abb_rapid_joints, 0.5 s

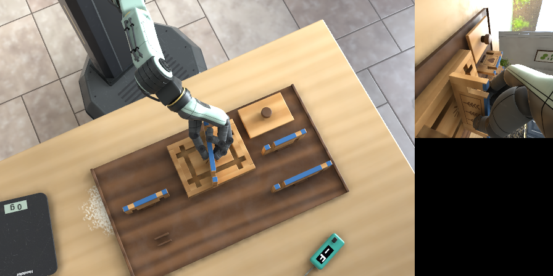R joints 29 -1 118 32 -68 -102, 587 -180 95, 61 -50 -62, 58 81 -8, 10, tips 20 37 149, 31 68 150, 8 66 150, -13 52 67. Torso joints 748. Base. Camera 783 -400 1315, -18 19 -96, 72 69 0
MoveAbsJ [29.2,-1.1,117.6,31.5,-68.4,-102.4], vmax, fine, tool0;
g_MoveTo 10.5;
Set_thumb [19.6,37.3,148.8];
Set_index [30.9,67.8,149.8];
Set_middle [8.4,65.8,150.2];
Set_ring [-13.3,51.6,67.1];
Set_torso [748.1];
Set_base [0.0,0.0,0.0];

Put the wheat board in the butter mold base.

MoveAbsJ [27.0,-0.1,123.7,26.2,-69.3,-90.3], vmax, fine, tool0;
g_MoveTo 31.0;
Set_thumb [19.6,28.1,148.8];
Set_index [30.9,80.2,149.8];
Set_middle [8.4,80.3,150.2];
Set_ring [-13.3,49.6,73.1];
Set_base [0.2,0.0,0.0];
